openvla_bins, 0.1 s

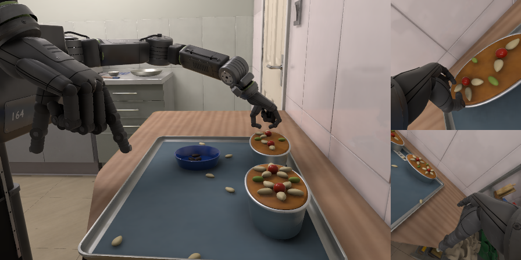R -126 16 340, 3 96 28, 100 -1 -7, 61, tips 12 -11 103, 13 89 104, 5 36 62, -8 33 55, -18 33 50. L 213 -3 949, 3 95 31, -99 -1 11, 11, tips 14 -22 91, 15 -55 92, 5 -37 57, -8 -35 50, -18 -34 45. Base. Camera 1273, -2 -96 -28

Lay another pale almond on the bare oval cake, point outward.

128 128 128 128 128 128 192 128 128 128 128 128 128 128 128 128 128 128 128 128 128 128 116 129 124 139 148 131 38 128 129 128 127 127 128 128 128 128 128 128 128 129 129 130 128 128 128
